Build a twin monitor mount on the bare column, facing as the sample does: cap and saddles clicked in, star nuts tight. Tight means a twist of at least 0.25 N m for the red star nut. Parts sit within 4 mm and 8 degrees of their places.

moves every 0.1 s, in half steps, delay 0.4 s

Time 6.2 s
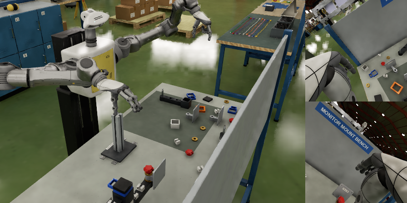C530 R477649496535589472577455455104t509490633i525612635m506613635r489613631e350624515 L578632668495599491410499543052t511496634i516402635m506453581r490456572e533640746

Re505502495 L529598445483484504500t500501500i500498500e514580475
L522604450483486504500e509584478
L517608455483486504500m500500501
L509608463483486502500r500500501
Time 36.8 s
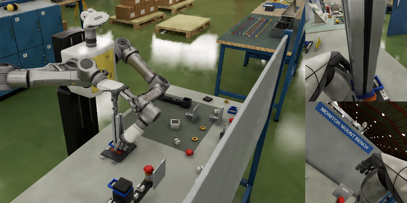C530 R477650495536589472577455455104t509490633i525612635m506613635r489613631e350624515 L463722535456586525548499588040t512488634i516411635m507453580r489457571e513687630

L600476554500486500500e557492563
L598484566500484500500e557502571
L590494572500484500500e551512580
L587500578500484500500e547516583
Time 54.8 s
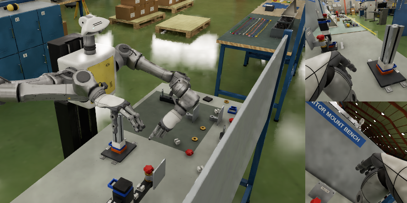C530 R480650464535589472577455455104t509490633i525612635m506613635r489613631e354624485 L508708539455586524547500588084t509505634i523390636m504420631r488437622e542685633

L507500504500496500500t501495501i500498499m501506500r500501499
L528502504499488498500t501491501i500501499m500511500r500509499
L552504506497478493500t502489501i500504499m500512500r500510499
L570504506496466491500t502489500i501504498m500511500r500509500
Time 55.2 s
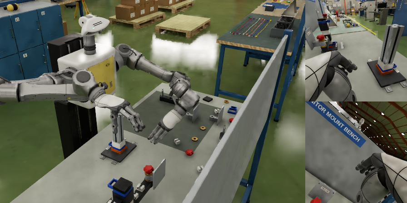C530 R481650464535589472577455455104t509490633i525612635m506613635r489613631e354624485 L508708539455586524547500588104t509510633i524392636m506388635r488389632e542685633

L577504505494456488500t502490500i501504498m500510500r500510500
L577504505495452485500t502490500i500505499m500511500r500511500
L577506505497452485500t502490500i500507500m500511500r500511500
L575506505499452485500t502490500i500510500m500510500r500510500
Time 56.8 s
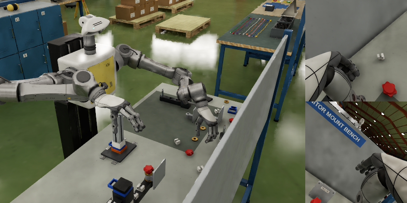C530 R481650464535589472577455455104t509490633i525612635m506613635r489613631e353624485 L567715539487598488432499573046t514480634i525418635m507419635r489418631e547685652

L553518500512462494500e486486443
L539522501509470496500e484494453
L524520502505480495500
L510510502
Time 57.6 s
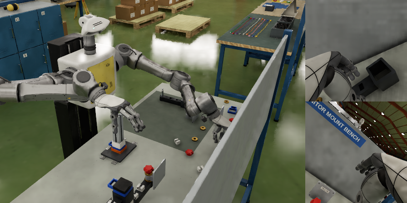C530 R481650464535589472577455455104t509490633i525612635m506613635r489613631e353624485 L591722539500600500403500525046t513481634i525418635m506418635r489418631e543682633

L501514502
L501524504
L501524504
L499518504
L500512502
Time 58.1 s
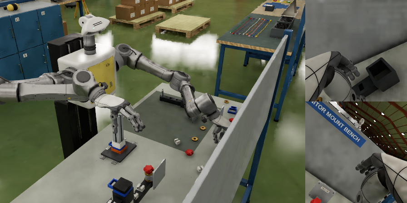C530 R480650464535589472577455455104t509490633i525612635m506613635r489613631e353624485 L591723539500600500403500525046t513481634i525418635m506418635r489418631e542683632

L500506502
hold
L497500503
hold
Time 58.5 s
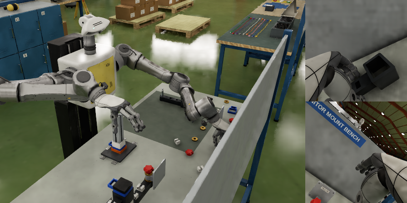C530 R481650464535589472577455455104t509490633i525612635m506613635r489613631e353624485 L592728540500600500403500525046t513481634i525418635m506418635r489418631e541685632

hold
Lt500497500i500503500m500502500r500503500
Lt501495500i500505500m500505500r500505500
Lt501495500i500505500r500505500
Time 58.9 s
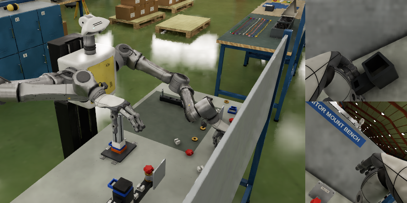C530 R481650464535589472577455455104t509490633i525612635m506613635r489613631e353624485 L592729539500600500403500525046t513481634i525418635m506418635r489418631e541686632

Lt501496500i500505500m500505500r500505500
Lt501496500i500505500m500505500r500505500
Lt501496500i500505500m500505500r500505500
Lt501496500i500505500m500505500r500505500
Lt501496500i500501500m501500500r500505500
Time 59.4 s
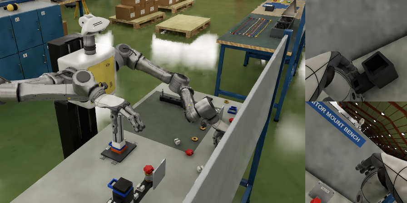C530 R481650464535589472577455455104t509490633i525612635m506613635r489613631e353624485 L592729539500600500403500525038t514477634i525423635m506423635r489422631e541686632

Lt500495499i500503499m500501499r500505500
Lt502474491i498514495m500507497r500504499
Lt505456480i497525490m499513495r500507498
Lt507450473i497529488m499515494r500509497
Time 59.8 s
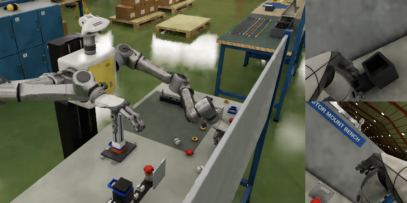C530 R481650464535589472577455455104t509490633i525612635m506613635r489613631e353624485 L592729539500600500403500525028t515473634i525429636m506428635r489428631e541686632

Lt507451473
Lt507451473i496530487m500516494
Lt507451473
Lt507450473
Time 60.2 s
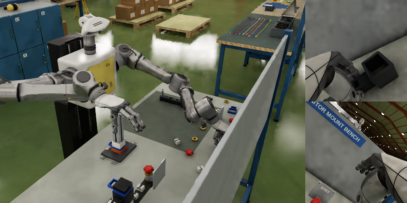C530 R481650464535589472577455455104t509490633i525612635m506613635r489613631e353624485 L592729539500600500403500525024t515469634i524430635m506429634r488430632e541686632

Lt507450473
L493490503t507450472
L476472505500502500500t507450472
L453450508500504500500t507450472r500510497
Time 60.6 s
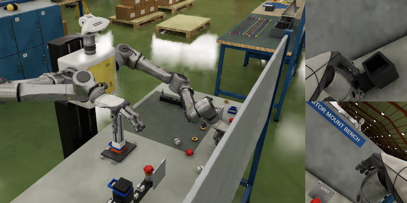C530 R481650464535589472577455455104t509490633i525612635m506613635r489613631e353624485 L592729539500600500403500525023t515469634i527430635m507430635r489430632e541686632

L428432510500504500500t507450472e511484515
L407426511500506500500t507450472e511482515
L399428511502508500500t507450473e507484506
L399432511502508500500t507450473e503486495
L397434511501508502500t507450473e501486488
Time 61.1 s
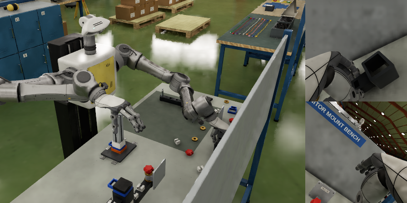C530 R481650464535589472577455455104t509490633i525612635m506613635r489613631e353624485 L587724540500600500403500526023t515469634i527430635m507430635r489429632e542685634

L395434511501508502500t507450472e503472486
L395434511502508500500t507450472r500510496e513430487
L394436512502508500500t507450473i494530487e519398490
L394438514503508503500t507450473e514378485
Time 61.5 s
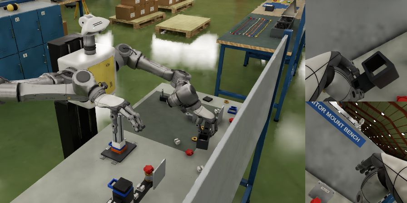C530 R480650464535589472577455455104t509490633i525612635m506613635r489613631e353624485 L566710542501600500405501531023t515470634i527430635m507430635r489430632e544683637

L393440512503506503500t507450473e506364481
L393440512501506502500t507450473e493356478
L392440514502508500500t507450473r501509497e481352477
L390440514502508500500t507450472e465344473
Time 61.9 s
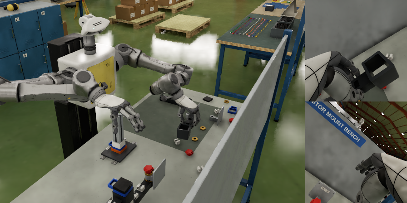C530 R481650464535589472577455455104t509490633i525612635m506613635r489613631e353624485 L540696544501600500407501537023t515470634i526430635m507430635r489430631e547663635

L390444514501508502500t507450472e455362471
L390448514501508502500t507450473e450394466
L390450514502508500500t507450473e443404462
L386454513502508500500t507450473e440420457
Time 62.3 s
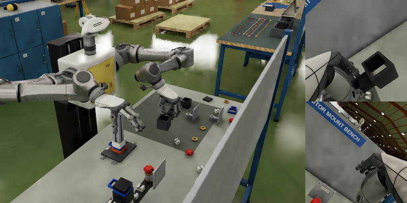C530 R481650464535589472577455455104t509490633i525612635m506613635r489613631e354624485 L520686546502600501409501541023t515470634i526430635m506430635r489430631e545640631

L388460513501508502500t507450472e443446454
L394472512501508502500t507450472e442450458
L411488512502506500500t507450473e438444465
L436508510502504500500t507450473e453466471
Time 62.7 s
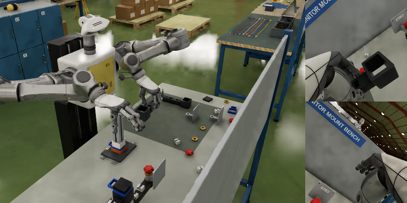C530 R481650464535589472577455455104t509490633i525612635m506613635r489613631e354624485 L496675548502600501412501547023t515470634i526430635m506430635r489430631e535614624

L461518507t507450473e475494476
L485510505t507450472
Lt507450472
Lt507450473
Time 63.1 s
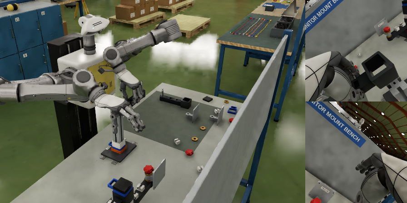C530 R481650464535589472577455455104t509490633i525612635m506613635r489613631e354624485 L474670550501600502414500551023t515470634i526430635m506430635r489430631e522602615

Lt507450473
L495496503501500496500t507450473
L493496504500500490500t507450472
L493496504501498486500t507450472
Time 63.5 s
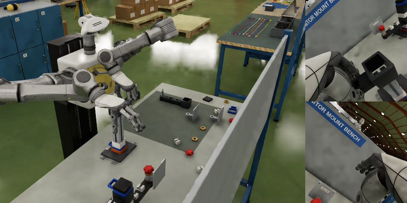C530 R481650464535589472577455455104t509490633i525612635m506613635r489613631e354624485 L469673551501600502415500552023t515470634i526430635m506430635r489430631e518601612

L495500503t507450473
L497504503t507450473
L505502505t507450473
L507502504501500502500t507450472
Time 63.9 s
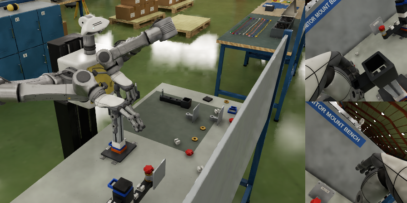C530 R481650464535589472577455455104t509490633i525612635m506613635r489613631e354624485 L469673551504600503415502552023t515470634i526430635m506430635r489430631e517600611

L503502503503500503500t507450472
L500502502503500503500t507450473
L498504501503500505500t507450473
L500506502505500503500t507450472
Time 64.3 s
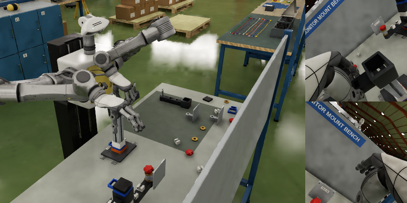C530 R480650464535589472577455455104t509490633i525612635m506613635r489613631e354624485 L469674551508600503414505551023t515470634i526430635m506430635r489430631e515599609

L500506502511500498500t507450472
L499508504512500494500t507450472
L497510503t507450472
L499508504t507450472
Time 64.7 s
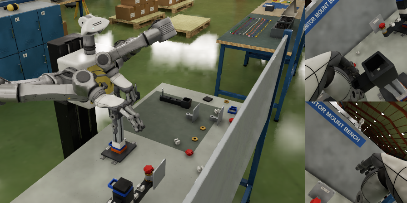C530 R480650464535589472577455455104t509490633i525612635m506613635r489613631e354624485 L469675551505600506414501551023t515470634i526430635m506430635r489430631e516601609

L501502504500500498500t507450472
Lt507450472
L499496504t507450472
L499496504t507450472
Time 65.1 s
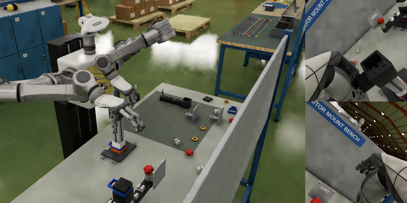C530 R480650464535589472577455455104t509490633i525612635m506613635r489613631e354624485 L469678551507599512414500551023t515469634i526430635m506430635r489430631e515602607

L499498504t507450473
L499506504t507450473
L499516504t507450473
L499524504t507450473
L500528502t507450473
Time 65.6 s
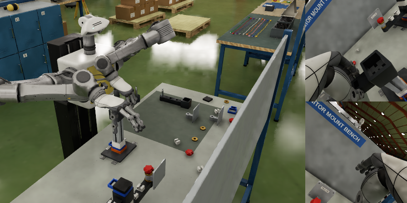C530 R480650464535589472577455455104t509490633i525612635m506613635r489613631e354624485 L469679551507599512414500551023t515469634i526430635m507430635r490430631e514602606

L500532502t507450473
L499538504t507450473
L498548501t507450473
L500556502502500499500t507450473
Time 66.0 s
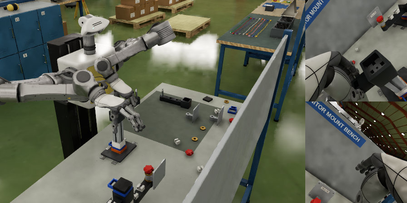C530 R481650464535589472577455455104t509490633i525612635m506613635r489613631e354624485 L469683551507599512414500551023t515470634i526430635m507430635r490430631e515605604

L500556502t507450473
L498556501502500499500t507450473r499509497
L500556502t507450473
L500554502t507450473
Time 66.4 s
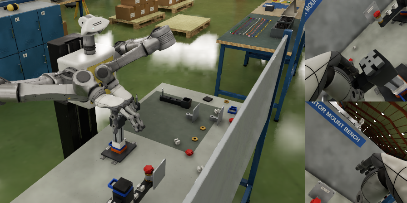C530 R481650464535589472577455455104t509490633i525612635m506613635r489613631e354624485 L469693551507599512414500551023t515470634i526430635m507430635r490430631e515612600

L500542502t507450473
L499530504t507450473
L500518502t507450473
L500510502t507450473
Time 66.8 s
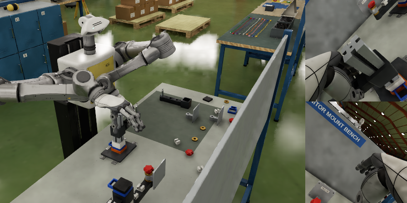C530 R480650464535589472577455455104t509490633i525612635m506613635r489613631e354624485 L469706551508599513414500551023t515470634i526430635m507430635r489430631e515620596

Lt507450473
Lt507450473
Lt507450473
Lt507450473
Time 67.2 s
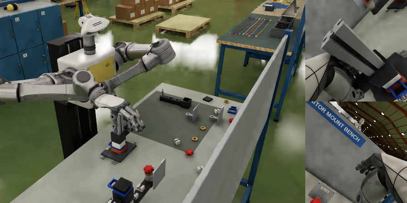C530 R481650464535589472577455455104t509490633i525612635m506613635r489613631e354624485 L469712551508599513414500551023t515470634i526430635m507430635r488430631e515624594

L499500504t503467487i497519493m500510496r500506498
Lt500494498i499503499m500502499r500501500
Lt500501500i500499500m500499500r500499500
hold
Lm500499500r500499500
Lt500500499i500499500m500499500r500499500
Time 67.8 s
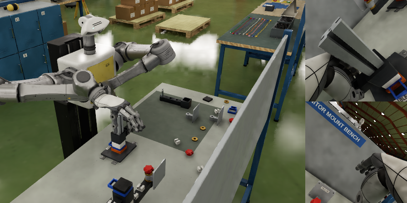C530 R480650464535589472577455455104t509490633i525612635m506613635r489613631e354624485 L469713551508599513414500551024t515470634i525430635m507430635r488430631e515624594

Lt500503500i500496500m500496500r500496500
Lt499507500i500492500m500492500r500493500
Lt499509500i500490500m500490500r500491500
Lt499506500m500494500
Lt500502500i499498500m500498500
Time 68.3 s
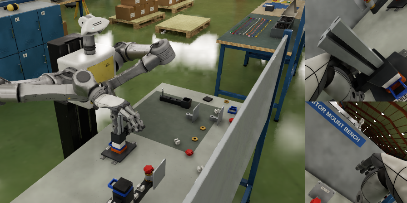C530 R480650464535589472577455455104t509490633i525612635m506613635r489613631e354624485 L469713551508599514414500551029t515473634i526427635m507427635r488428632e515624594

hold
hold
hold
hold
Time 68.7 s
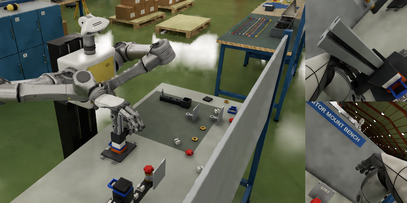C530 R480650464535589472577455455104t509490633i525612635m506613635r489613631e354624485 L469713551508599514414500551047t513481634i525417635m507418635r488418632e514624594

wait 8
L500494502
L505474505500498500500
L510456509498496500500
L508466508
L503486505
hold
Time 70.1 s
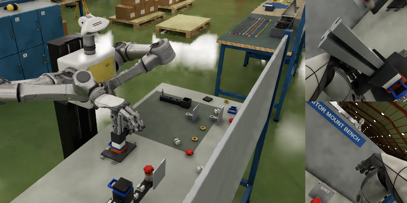C530 R481650464535589472577455455104t509490633i525612635m506613635r489613631e354624485 L470712551508599514414500551046t514480634i525418635m507418635r488418632e515624594

hold
hold
Lt499503501i500496501m500498500r500501499
Lt498512502i501486502m500491501r500514493
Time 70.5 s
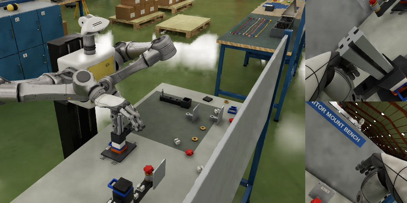C530 R481649464535589472577455455104t509490633i525612635m506613635r489613631e354624485 L471706552508599513413500550046t514480634i525418635m507418635r488418632e516620597

Lt496522501i501480501m500480501r500533475
Lt496524498i501476498m500475500r500535455
Lt497517497i500483498m500479499r499520452
Lr501505469
Lm500496499r502501489
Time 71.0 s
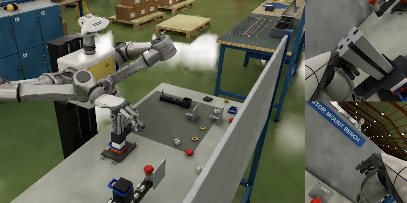C530 R480650464535589472577455455104t509490633i525612635m506613635r489613631e354624485 L471707552508599513413500550055t513485635i525412637m507415636r488423629e516620597

Lr501500495
L501494502t501496501i500501500m500502500
L517478508500494502500t501493501i500504500m500505500e512482519
L535460518497488503500t502490501i500506500m500508500
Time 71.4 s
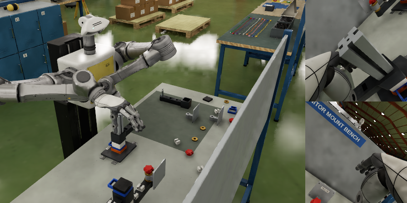C530 R480650464535589472577455455104t509490633i525612635m506613635r489613631e354624485 L471707552508599513413500550104t509510633i525388635m507388636r489456575e516620597

L563454531495482505500t502490500i500506499m500510500
L589458543493476504500t502491500m500511500
L601466550491472502500t502491500i501505499m500511500
L603474551491470502500t501496500i501507500m500511500
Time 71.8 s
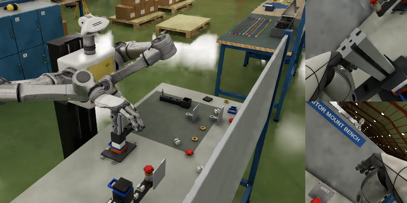C530 R480650464535589472577455455104t509490633i525612635m506613635r489613631e354624485 L474704553507599513412500547095t510504634i525395637m507391635r489456571e519616602

L602480548491470502500t501497500i500509500m500505500
L602482548490470500500t500497500i500504500m500504500
L603486551490470500500i500503500e539502597
L605490553490470500500t500501500i500499500m500501500e533504598
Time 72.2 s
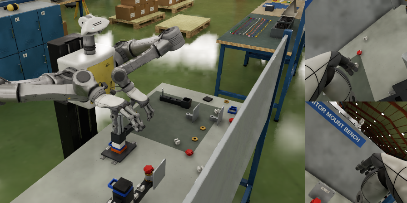C530 R481649464535589472577455455104t509490633i525612635m506613635r489613631e354624485 L493695562501600507405499530073t511493634i526402636m507405635r489456571e533612622

L605492551490470500500t500487499i499507500m500507499r500500499
L603492551490470498500t500500499i500501500m500500499r500501500
L603494551490470498500t500494500i500503500m500502500r500501500
L603496551490470498500t499504500i500498499m500496500r500500501
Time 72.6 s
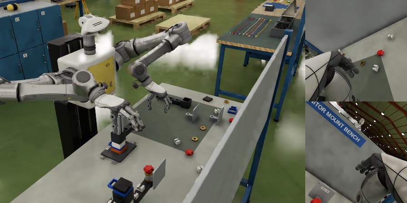C530 R480649464536589472577455455104t509490633i525612635m506613635r489613631e354624485 L513692571499600501401499511064t512490634i526408636m507410635r489456571e540613639

L603498551491468496500i500499500m500498501e507514569
L603500551489470495500i500499500e502514564
L601502550489470495500e501518556
L601502550491470494500t500501500
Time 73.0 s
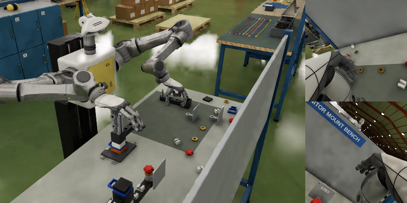C530 R481650464536589472577455455104t509490633i525612635m506613635r489613631e354624485 L539691582500600492401499485057t513485634i525411636m507412635r489457571e546617665

L601504550491470494500
L602506548489470493500
L602506548490470491500e500516525
L602508548492470492500
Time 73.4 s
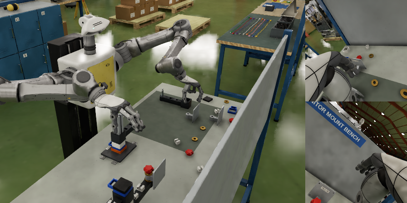C530 R481649464536589472577455455104t509490633i525612635m506613635r489613631e354624485 L562691593505599485407499462061t512487634i525410636m507410636r489457572e546620678

L600510548492470492500
L600512548492470490500
L600516546492470490500
L600518546492470490500e509524486
